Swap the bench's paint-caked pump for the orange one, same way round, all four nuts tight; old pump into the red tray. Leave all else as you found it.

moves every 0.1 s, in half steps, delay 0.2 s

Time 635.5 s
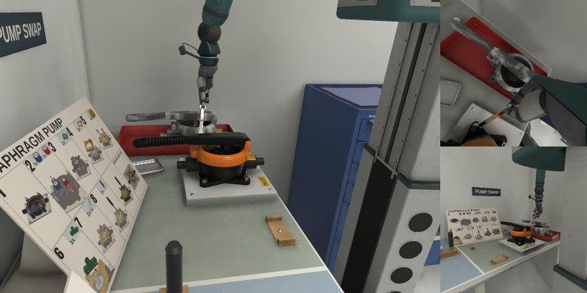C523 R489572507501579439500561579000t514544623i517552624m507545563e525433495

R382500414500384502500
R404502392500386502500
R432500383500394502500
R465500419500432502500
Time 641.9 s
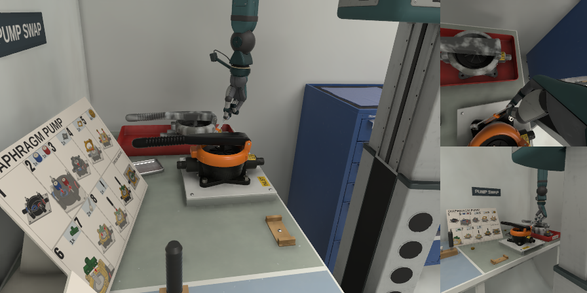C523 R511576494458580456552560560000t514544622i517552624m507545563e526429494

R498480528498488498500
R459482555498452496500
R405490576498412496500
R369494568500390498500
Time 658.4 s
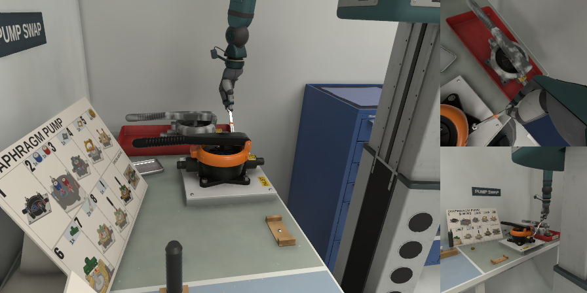C523 R515573508511582443481558579000t514543623i517551624m507545563e532428502

R611502450496610500500
R599502426496612500500
R580502409496612500500
R560504399496608502500
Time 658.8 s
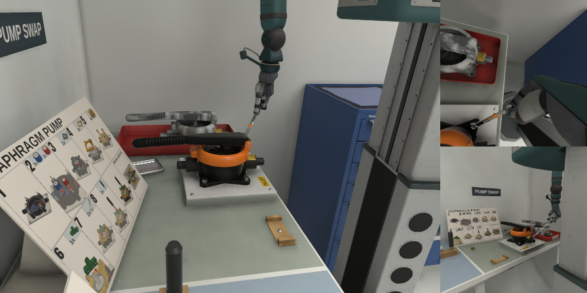C523 R537574502466580451542560568000t514543623i517551624m507545563e541426511

R538504397498600502500
R519500430498566500500
R508496476
R510488504
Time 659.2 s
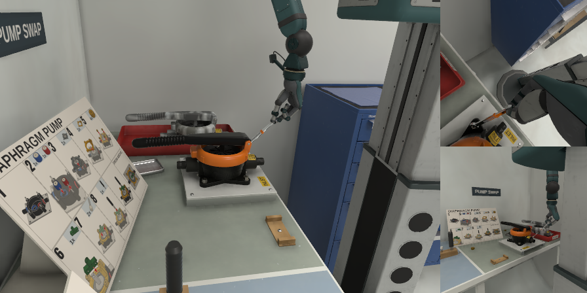C523 R547574483440579486576561521000t514543623i517551624m507545563e532433505

R516480516500494500500
R503480550500464498500
R478486594498428496500
R450492623498402496500
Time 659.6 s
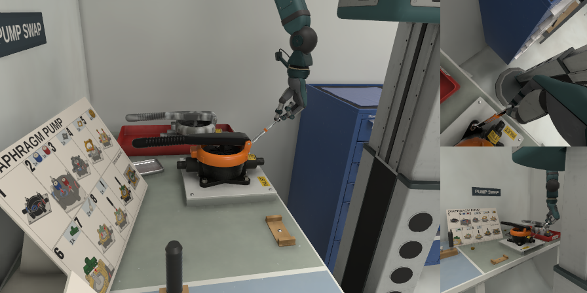C523 R550571484441579486577561520000t514543623i517551624m507545563e532432504

R422496621498390498500
R396500598500386500500
R375500572500386500500
R365500546500386500500
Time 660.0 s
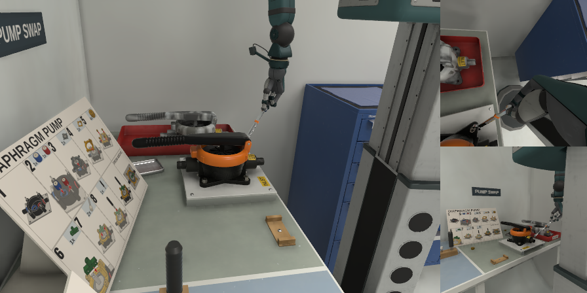C523 R538570506465580450547561565000t514543623i517551624m507545563e545423513

R358500518500384502500
R358500486500384502500
R363500454500386502500
R397500448500410502500
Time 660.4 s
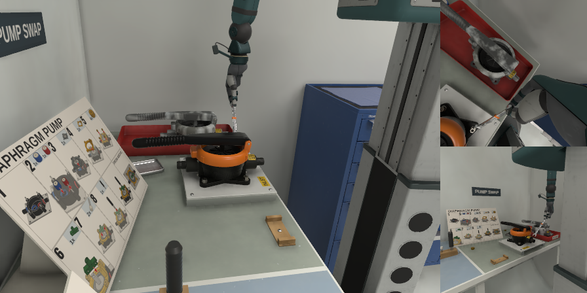C523 R512570513513579441484561578000t513543623i517551624m507545563e536426506

R451502469500454502500
hold
hold
R502500500
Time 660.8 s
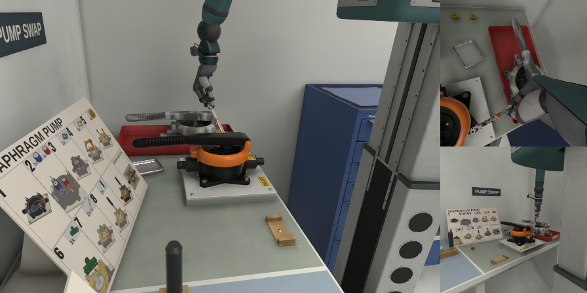C523 R496571506541579455447561559000t513543623i517551624m507545563e526432495

R504502492500502502500
R512506484502506502500
R520510484502508504500
R520516486500504502500
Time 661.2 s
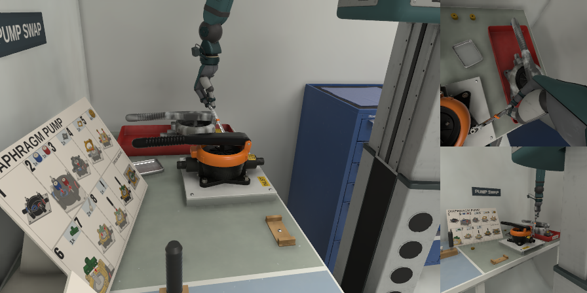C523 R496571506540580455448560560000t513543623i517551624m507545563e526431495

R518514494500506500500
R520506504500514502500
R540498517502536504500
R575496529502564504500
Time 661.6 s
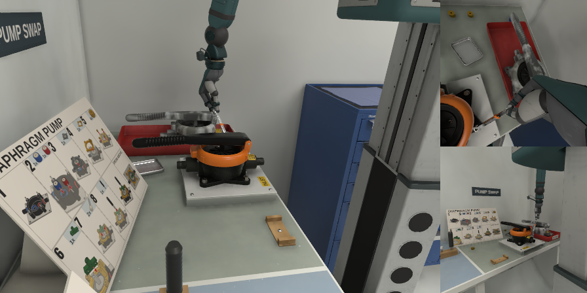C523 R500574503537581454449559563000t513543623i517551624m507545563e525432495

R607500530500590504500
R626506518496606502500
R632508494494614500500
R625506464494616500500
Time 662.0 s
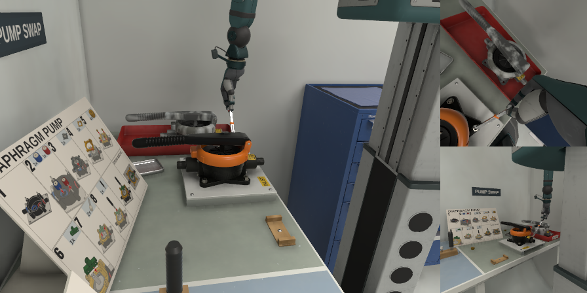C523 R516573508506582443486557581000t513543622i517551624m507545563e532428502

R613504438496616500500
R597504414496616500500
R576502401496612500500
R554504395496606502500
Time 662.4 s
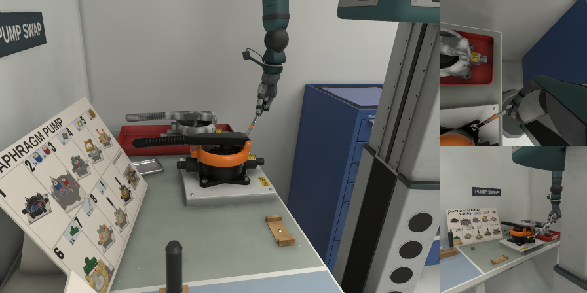C523 R539574501461580455549560563000t513543623i517551624m507545563e541427511

R532502403498590502500
R515498446498550500500
R508494490498512500500
R512486514
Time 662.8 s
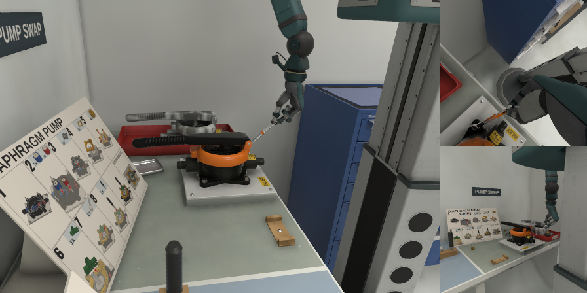C523 R547575484440579487576561520000t513543623i517551624m507545563e531434503

R510478528500484498500
R493480568498450496500
R468488607498418496500
R440496625498398498500
